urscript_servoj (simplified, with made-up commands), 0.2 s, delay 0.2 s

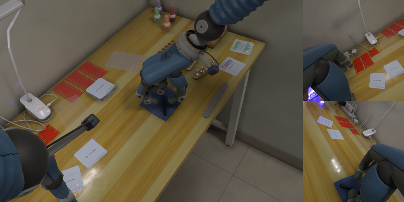R joints 100 45 34 82 -30 -8 -49, 741 -402 35, 0 0 -100, 83 56 0, 14, tips 29 47 177, 31 103 178, 11 70 120, -18 65 106. L joints 123 -3 26 96 69 28 -66, 750 41 198, 0 0 -100, -100 0 0, 154, tips 26 17 196, 37 -167 199, 7 -168 200, -22 -169 194. Torso joints 343. Camera 344 89 776, 44 -48 -76, -80 -59 -10
right: servoj([1.7385, 0.7848, 0.5893, 1.4244, -0.5224, -0.1418, -0.8485])
right: rq_move(232)
right: set_thumb([0.029, 0.047, 0.177])
right: set_index([0.031, 0.103, 0.178])
right: set_middle([0.011, 0.070, 0.120])
right: set_ring([-0.018, 0.065, 0.106])
left: servoj([2.1484, -0.0455, 0.4579, 1.6810, 1.1998, 0.4937, -1.1458])
left: rq_move(0)
left: set_thumb([0.026, 0.017, 0.196])
left: set_index([0.037, -0.167, 0.199])
left: set_middle([0.007, -0.168, 0.200])
left: set_ring([-0.022, -0.169, 0.194])
set_torso([0.343])

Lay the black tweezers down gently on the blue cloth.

right: servoj([2.0420, 0.8024, 0.3560, 1.6624, -0.5269, -0.1067, -0.7615])
right: set_index([0.031, 0.104, 0.178])
left: servoj([2.1482, -0.0454, 0.4583, 1.6814, 1.1973, 0.4949, -1.1435])
